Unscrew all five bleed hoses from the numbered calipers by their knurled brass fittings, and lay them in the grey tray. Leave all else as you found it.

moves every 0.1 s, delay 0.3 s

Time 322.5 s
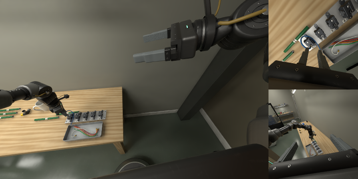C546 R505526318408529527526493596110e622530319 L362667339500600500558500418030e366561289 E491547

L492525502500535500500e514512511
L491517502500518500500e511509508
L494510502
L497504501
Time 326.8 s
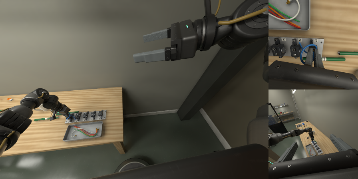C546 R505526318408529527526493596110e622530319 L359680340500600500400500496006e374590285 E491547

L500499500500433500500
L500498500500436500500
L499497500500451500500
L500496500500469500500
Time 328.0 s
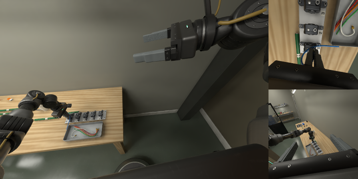C546 R505526318408529527526493596110e622530319 L359679340500600500496500400007e375595284 E491547

L500483500500542500500e491487498
L500474500500549500500e488483498
L500468500500549500500e484475497
L501460500500550500500e480463498
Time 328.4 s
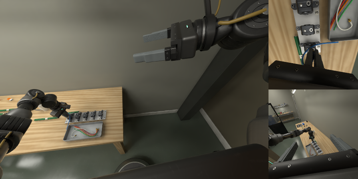C546 R505526318408529527526493596110e622530319 L359677340500600500472500404007e374594284 E491547

L500452500500554500500e478452500
L500448498499557500500e480448498
L500449498499558500500e484449499
L501454498499559500500e488450498
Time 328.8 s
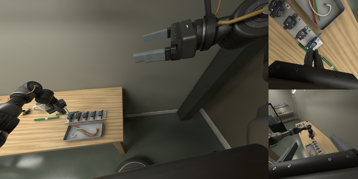C546 R505526318408529527526493596110e622530319 L359664340500600501419500442007e368585283 E491547

L502463498499558500500e493453498
L503473497500560500500e494456497
L505483495500559500500e495468496
L507492491500559500500e494481493
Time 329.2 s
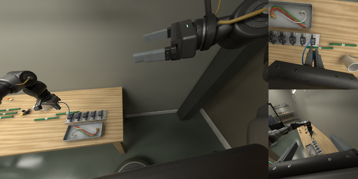C546 R505526318408529527526493596110e622530319 L359646340500600500401500514007e361565282 E491547

L509497489501558499500
L512499486503559498500
L515501483505560496500
L517500481509560495500
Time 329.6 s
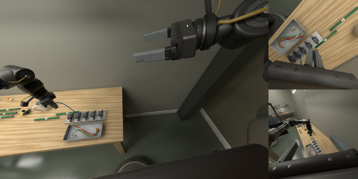C546 R505526318408529527526493596110e622530319 L361640337500600501439499579007e359553280 E491547

L518500479513559493500
L519499478517558493500e477499454
L520499477521558492500
L520499478526557493500
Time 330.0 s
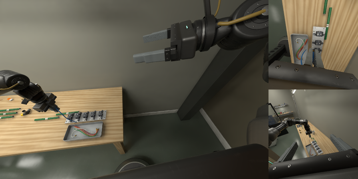C546 R505527318408529527526493596110e622531318 L367640331507600506513493599007e354552272 E491547

L519500479530556494500
L516500482534554496500
L514500484536552499500
L512500486537551504500
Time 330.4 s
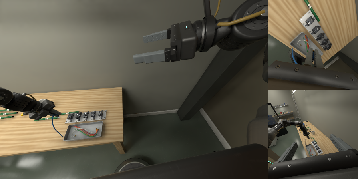C546 R505527318408529527526493596110e622531319 L374641323527594522574466558007e346553254 E491547

L510499489538549508500
L507499492536546512500
L505500494535543515500
L503500496528535515500
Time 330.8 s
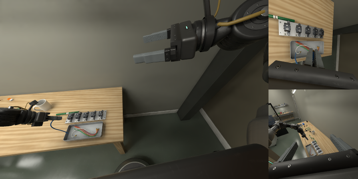C546 R505527318408529527526493596110e622531319 L380640317546581537589458480007e342556236 E491547

L502500498520525511500
L501500500511514506500
L500500500
L500500500501501501500
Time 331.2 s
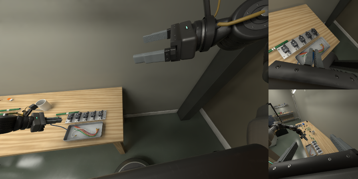C546 R505527318408529527526493596110e622531319 L382640315553573543568493427007e342558229 E491547

hold
hold
hold
hold
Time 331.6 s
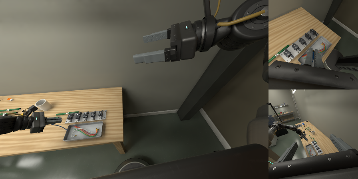C546 R505527318408529527526493596110e622531319 L382640315554572543562500422007e342558229 E491547

hold
hold
hold
hold
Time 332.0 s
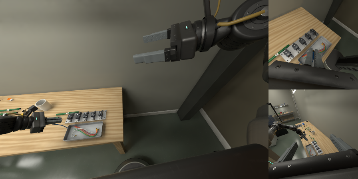C546 R505527318408529527526493596110e622531319 L382640315554572543562500422007e342558229 E491547

hold
hold
hold
hold
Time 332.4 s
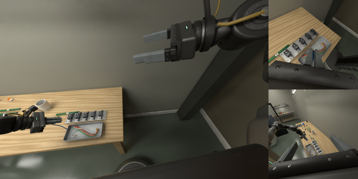C546 R505527318408529527526493596110e622531319 L382640315554572543562500422007e342558229 E491547

hold
hold
hold
hold
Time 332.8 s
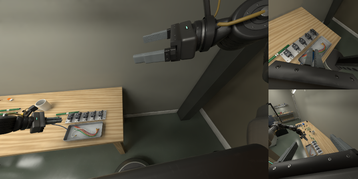C546 R505527318408529527526493596110e622531319 L382640315554572543562500422007e342558229 E491547

hold
hold
L500502500
L501505501
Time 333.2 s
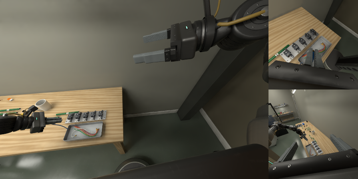C546 R505527318408529527526493596110e622531319 L382640315554572543562500422007e342558229 E491547

L504513501
L508522501500500501500
L519534501e502509521
L531541503
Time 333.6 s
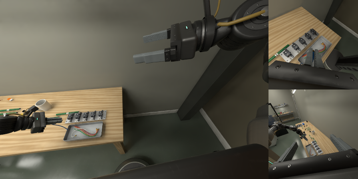C546 R505527318408529527526493596110e622531319 L382642315554572543562500422007e342558230 E491547

L546546505
L557548505
L565549506500500501500
L566548505e521538547
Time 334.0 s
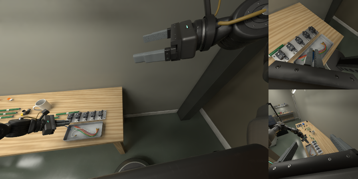C546 R505527318408529527526493596110e622530319 L390654316554573543562500422007e342561237 E491547

L560548505
L551546504
L536540503499500500500
L523531501
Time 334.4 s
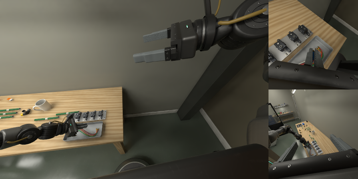C546 R505526318408529527526493596110e622530319 L414673318553573542562500421007e348573253 E491547

L511520501
L504511500
hold
L500501500
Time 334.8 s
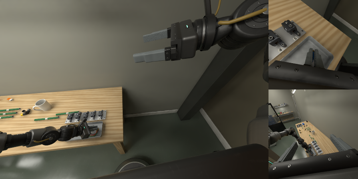C546 R505526318408529527526493596110e622530318 L426687319553574541562500421007e357587264 E491547

hold
hold
L500500500500500500523
hold
hold
